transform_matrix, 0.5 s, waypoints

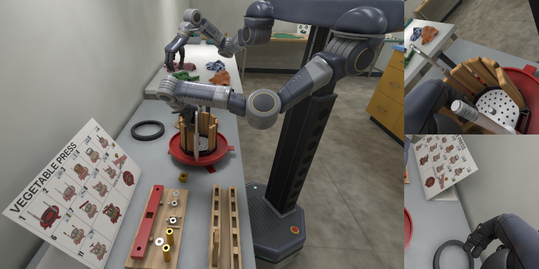R 397 -380 361, 0 0 -100, 97 26 0, 27, tips 15 26 125, 24 68 126, 6 68 125, -10 41 66, -21 39 60. L 448 -101 198, -3 -1 -100, 78 63 -3, 7, tips 15 -35 124, 23 -57 125, 6 -57 125, -10 -43 56, -22 -42 50. Base. Camera 755 598 666, -38 -74 -55, -89 45 1
right matrix: -0.255 0.967 0.002 0.397 0.967 0.255 0.001 -0.380 0.000 0.002 -1.000 0.361; gripper: 0.027; thumb: 0.015 0.026 0.125; index: 0.024 0.068 0.126; middle: 0.006 0.068 0.125; ring: -0.010 0.041 0.066; little: -0.021 0.039 0.060
left matrix: -0.631 0.775 -0.027 0.448 0.776 0.631 -0.007 -0.101 0.012 -0.025 -1.000 0.198; gripper: 0.007; thumb: 0.015 -0.035 0.124; index: 0.023 -0.057 0.125; middle: 0.006 -0.057 0.125; ring: -0.010 -0.043 0.056; little: -0.022 -0.042 0.050
base: 0.000 0.000 0.000

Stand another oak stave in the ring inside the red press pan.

right matrix: -0.255 0.967 0.002 0.397 0.967 0.255 0.001 -0.379 0.000 0.002 -1.000 0.361; ring: -0.010 0.041 0.065; little: -0.021 0.040 0.058
left matrix: -0.624 0.781 -0.031 0.449 0.781 0.625 0.012 -0.103 0.028 -0.017 -0.999 0.179; gripper: 0.000; thumb: 0.015 -0.054 0.117; index: 0.022 -0.049 0.122; middle: 0.005 -0.046 0.120; ring: -0.011 -0.043 0.056; little: -0.021 -0.041 0.051
